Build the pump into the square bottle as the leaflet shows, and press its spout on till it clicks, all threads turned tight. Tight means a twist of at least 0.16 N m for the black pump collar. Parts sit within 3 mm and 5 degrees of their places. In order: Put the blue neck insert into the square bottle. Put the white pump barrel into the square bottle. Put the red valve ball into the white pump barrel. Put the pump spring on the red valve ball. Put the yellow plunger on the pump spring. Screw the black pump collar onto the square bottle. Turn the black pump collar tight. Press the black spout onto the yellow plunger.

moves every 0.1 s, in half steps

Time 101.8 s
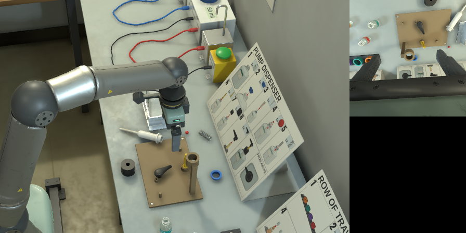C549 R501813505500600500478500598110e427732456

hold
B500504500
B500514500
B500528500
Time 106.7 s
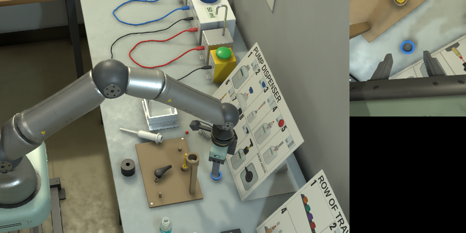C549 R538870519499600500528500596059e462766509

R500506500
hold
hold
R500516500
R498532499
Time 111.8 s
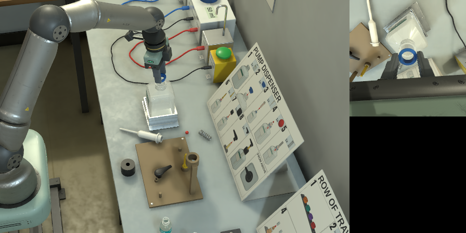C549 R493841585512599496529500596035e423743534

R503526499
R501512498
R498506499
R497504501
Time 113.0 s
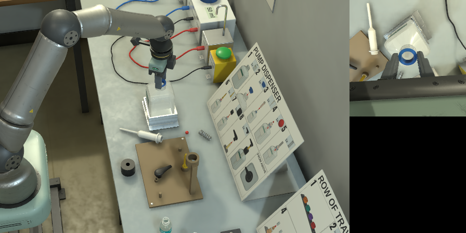C549 R493846585499600501529500596035e429747534

hold
hold
hold
R500502500500500500518
hold
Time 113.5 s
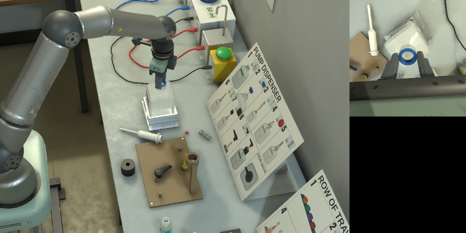C549 R493846585497600501529500596040e430747534

R500500500
hold
hold
hold
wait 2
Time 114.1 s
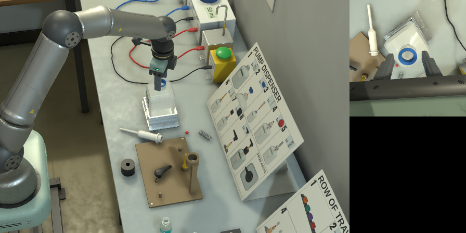C549 R493846585497600501529500596053e430747534

R500478494
R503458482500502500497
R504470448499504502500
R508494417500506504500
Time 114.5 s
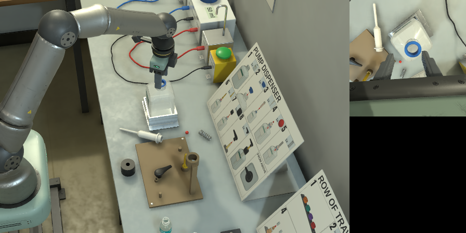C549 R493840579497600501531500595053e428744530

R511514404502506505500
R510532405502506505500
R508554416500506504500
R505570429500506504497
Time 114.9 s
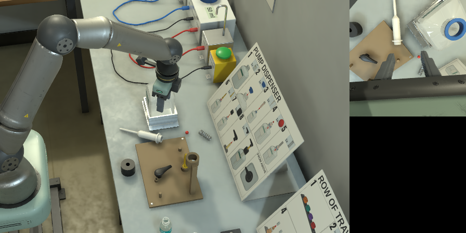C549 R495847559494600503535500594050e430741522

R503582452500506504500
R502586471501504503500
R501572485501504503500
R500550494
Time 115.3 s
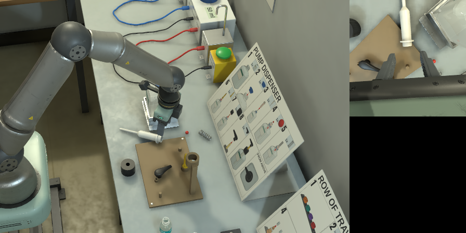C549 R496864551491599504539500592047e438747522

R500526500
hold
hold
hold
hold
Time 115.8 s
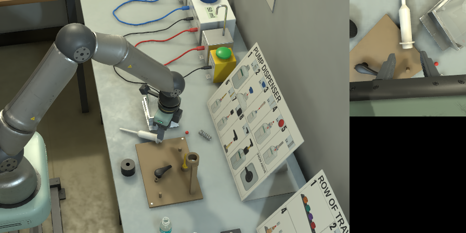C549 R496868551491599504539500592047e440748523

R499518502
R497534501
R496538500
R496534500
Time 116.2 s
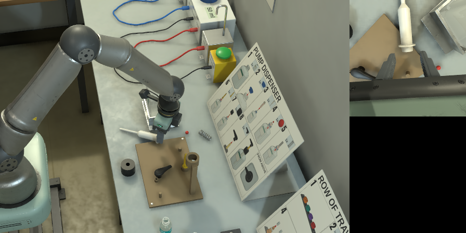C549 R495874551491599504539500592047e442751524

R495532502
R497526501
R497514501
R500504500
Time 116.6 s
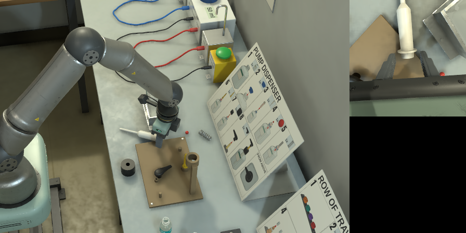C549 R495879551491599504539500592047e445753525

hold
R500500500500500500460
R500500500500500500460
R500500500500500500474
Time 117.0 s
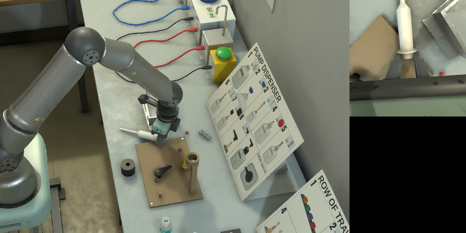C549 R495879551491599504539500592022e445753525

hold
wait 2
R503480499499500497500
R503456499497500490500
R503440499492500482500
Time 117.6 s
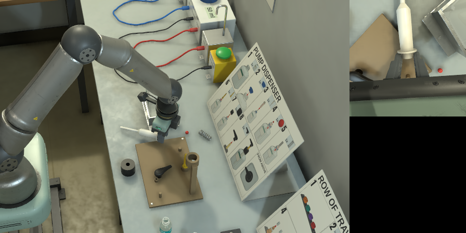C549 R495874551494600503539499592022e441750525

R507430498488500474500
R508424496486500469500
R508422495486500469500
R508420496486500469500
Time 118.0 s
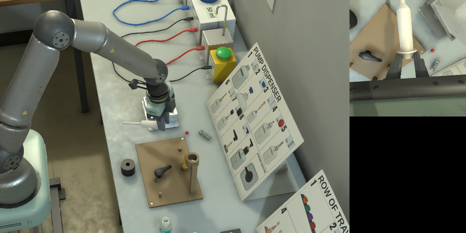C549 R497858551516599494539499592022e425741527

R510420497484500468500
R507418498484500468500
R507420498487500467500
R506418502487500467500
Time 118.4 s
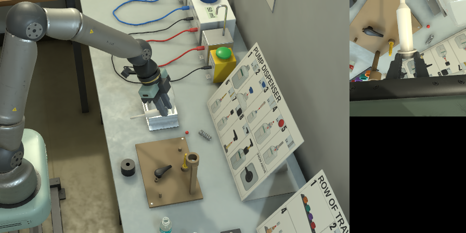C549 R498840550540590484538499592022e409734526

R505418508486502469500
R505420515486502469500
R502422522485500467500
R499426532485500467500
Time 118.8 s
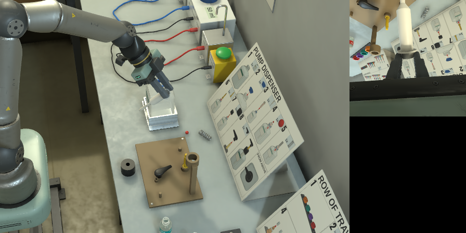C549 R499821553560576475539500592022e399732524

R497432542486500469500
R495440554486500469500
R492450561485500467500
R490460567485500467500
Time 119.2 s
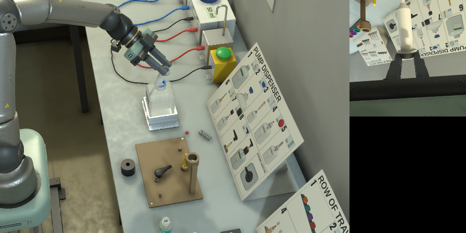C549 R498808564577556468539500592022e393733529

R489466569486500469500
R489470569488500470500
R491476565489500472500
R492486550489500477500
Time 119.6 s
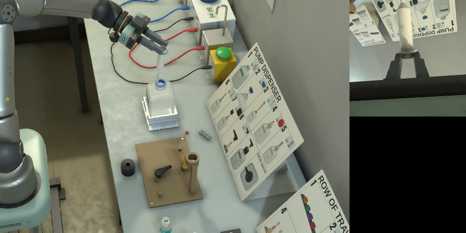C549 R495801579587534464539500592022e389739543

R494496534493500485500
R496500516496500492500
R500500504
hold
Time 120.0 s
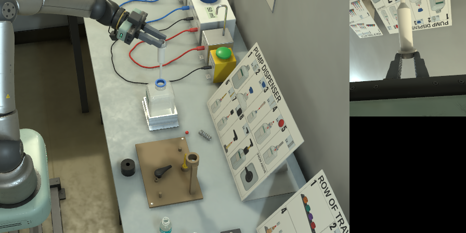C549 R494800584589526463539500592022e387743548

hold
R498522499
R498548499501500498500
R499570502
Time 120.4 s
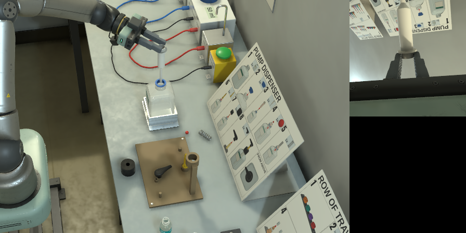C549 R494807584589525463539499592022e387745550

R500582500e495538547
R500578500
R499568502
R500560500
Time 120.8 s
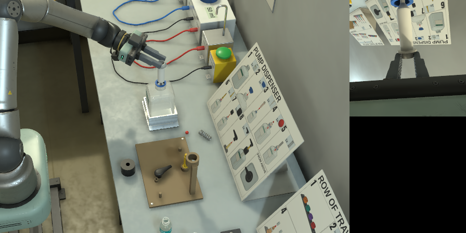C549 R494824584589525462539499592022e386753560

R500556500
R500554500
R500552500
R500546500
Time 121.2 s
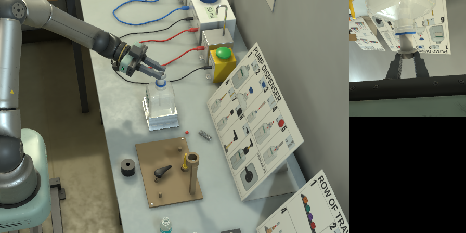C549 R494836584589525463539499592022e387760566

R500540500
R500530500
R498520499
R498510499
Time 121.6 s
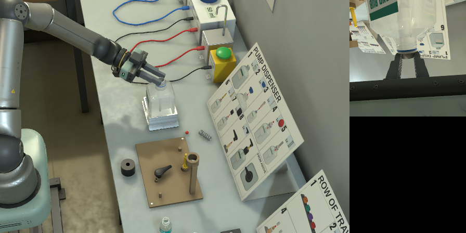C549 R494841584589525463539499592022e387764570

R500504500
hold
hold
R500502500499500502518
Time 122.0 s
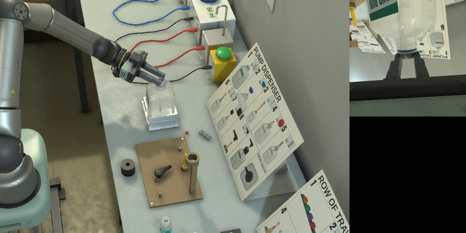C549 R494841584589524463539499592022e387764570

hold
R500500500
hold
hold
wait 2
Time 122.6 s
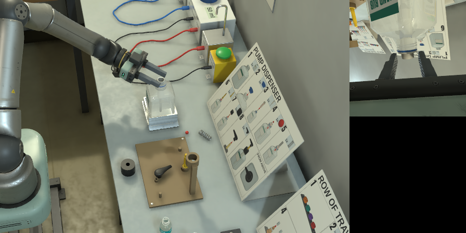C549 R494841584589525463539500592040e387764570

hold
R487488506501500503500
R475480510504500506500
R486480503507500515500
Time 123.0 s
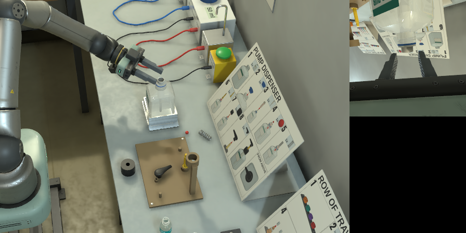C549 R491839585588529463538499592040e386761567

R507488492511498528500
R519494484513498533500
R522502482513496533500
R524508481513494533500
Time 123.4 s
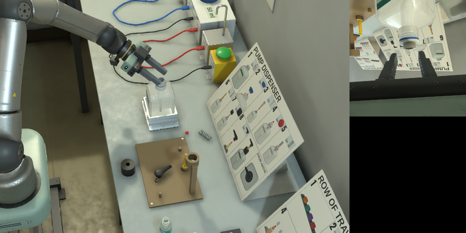C549 R495838582579553469536500593040e394750556

R525510479513494535497
R524512481513492535500
R524514481513490535500
R523516479511490534500
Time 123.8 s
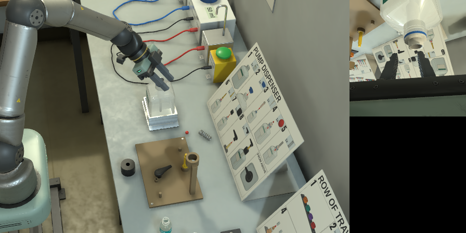C549 R500841577564574480530500595037e406743545

R525516479510488531500
R525516479510486531500
R526516478509486533500
R526518478507484533500
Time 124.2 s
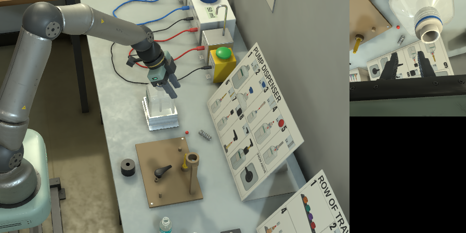C549 R506845573545589491520500598037e418741534

R525522479506480530500
R525526479506478530500
R523530479504478529500
R521534478500476528500
